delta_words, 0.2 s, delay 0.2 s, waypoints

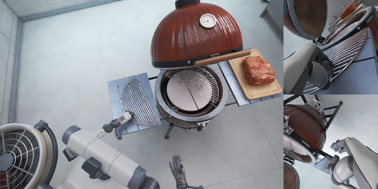R 153 1171 73, -7 -9 99, -2 100 9, 41, tips 21 44 80, 21 100 125, 4 99 125, -13 101 122, -38 122 87. L -152 1254 363, 42 85 33, -67 53 -51, 0, tips 21 -44 80, 17 -47 124, 6 -44 74, -10 -40 66, -22 -38 60. Camera 2108, -7 91 40, 100 7 0

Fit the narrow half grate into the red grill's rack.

R away 1 close 1t500500500i500500500m500500500r500499500l500500500 L right 2 down 6 near 8 tipnear 1 tipleft 1t500500500i501506498m500500500r500500500l500500501
